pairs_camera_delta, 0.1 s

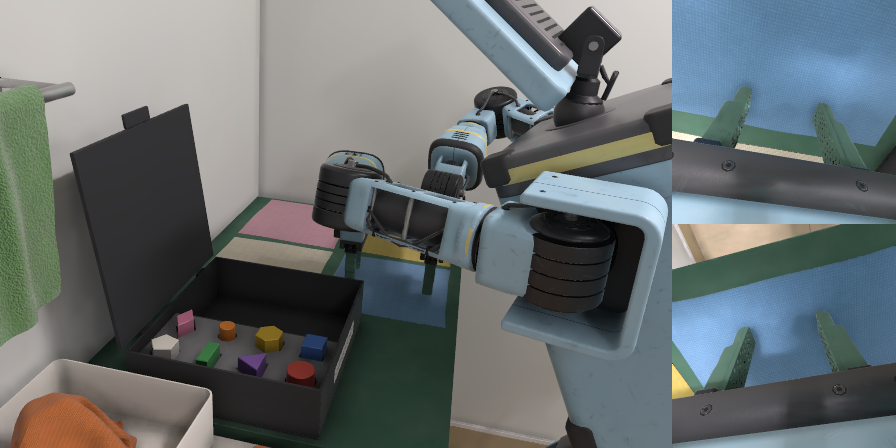R 197 121 1251, -6 92 40, -22 38 -90, 60. L 36 100 1282, -7 92 39, -21 37 -90, 60. Base. Camera 629, 6 -91 -40

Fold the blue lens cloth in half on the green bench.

R: position x=+0 y=+6 z=+3 rotation rx=-0.1 ry=+0.0 rz=+0.1 | L: position x=+0 y=+7 z=+3 | base forward=+0 left=+0 turn_left=+0.0
